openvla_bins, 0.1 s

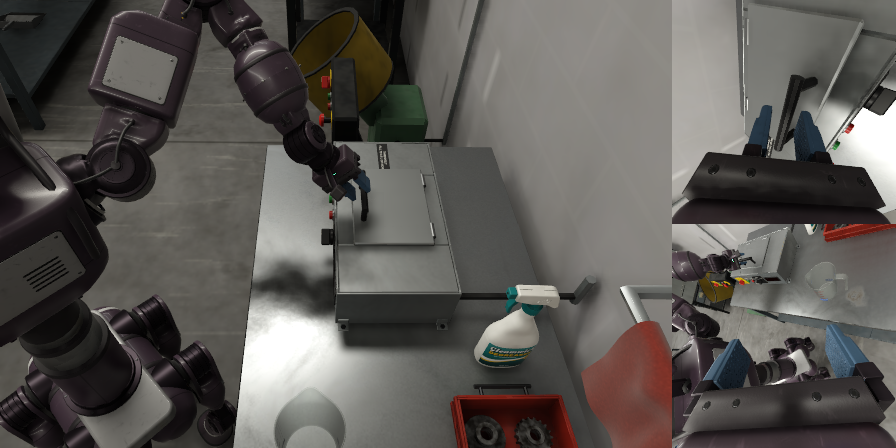R -322 219 428, 54 -6 84, 40 89 -20, 94. L 49 -81 1054, 65 48 59, -76 44 48, 30. Camera 962, 3 -64 -77

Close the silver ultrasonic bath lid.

128 128 128 128 128 128 255 130 124 112 128 128 128 115
